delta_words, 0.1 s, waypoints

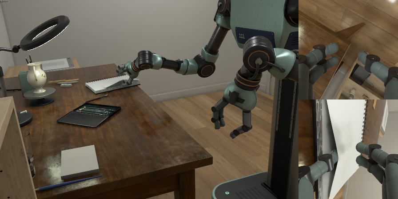R -173 409 1510, -57 50 65, -33 -87 37, 24, tips 0 -21 146, 12 20 147, -12 20 147. L 195 374 757, -23 94 26, 62 34 -71, 30, tips 0 24 146, 12 -23 146, -12 -23 146. Camera 1220, -2 34 94, 100 7 0

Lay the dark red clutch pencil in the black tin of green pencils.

R right 30 up 40 near 35 tipnear 5 tipright 4t500500500i500500500m500500500 L near 1 tipaway 0 open 1t500501500i500500499m500500499
